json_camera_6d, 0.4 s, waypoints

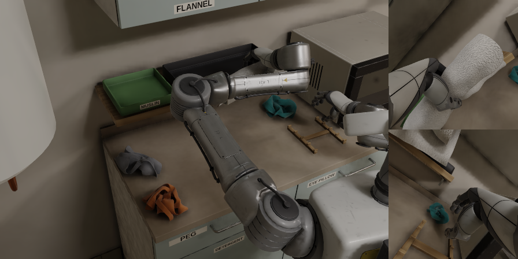R 479 -70 1516, -26 34 90, -37 -90 23, 50, tips 13 18 134, 25 84 135, 7 84 135, -12 84 131. L 210 -186 1358, -26 56 79, 42 80 -43, 33, tips 13 -18 134, 25 -68 135, 6 -68 135, -12 -72 131. Base. Camera 996, -1 -80 -61
{"right": {"position": [0.479, -0.070, 1.516], "rotation": [-0.891, 0.277, -0.360, -0.372, -0.900, 0.229], "gripper": 0.050, "thumb": [0.013, 0.018, 0.134], "index": [0.025, 0.084, 0.135], "middle": [0.007, 0.084, 0.135], "ring": [-0.012, 0.084, 0.131]}, "left": {"position": [0.210, -0.186, 1.358], "rotation": [0.871, -0.219, 0.439, 0.418, 0.799, -0.432], "gripper": 0.033, "thumb": [0.013, -0.018, 0.134], "index": [0.025, -0.068, 0.135], "middle": [0.006, -0.068, 0.135], "ring": [-0.012, -0.072, 0.131]}, "base": [0.000, 0.000, 0.000]}

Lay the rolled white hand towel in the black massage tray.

{"right": {"position": [0.479, -0.070, 1.516], "rotation": [-0.891, 0.277, -0.360, -0.372, -0.900, 0.229], "gripper": 0.050, "thumb": [0.014, 0.018, 0.134], "index": [0.025, 0.084, 0.135], "middle": [0.007, 0.084, 0.135], "ring": [-0.012, 0.085, 0.131]}, "left": {"position": [0.136, -0.259, 1.466], "rotation": [0.915, -0.168, 0.367, 0.336, 0.823, -0.459], "gripper": 0.018, "thumb": [0.015, -0.044, 0.129], "index": [0.023, -0.057, 0.132], "middle": [0.006, -0.061, 0.133], "ring": [-0.012, -0.070, 0.131]}, "base": [0.000, 0.000, 0.000]}
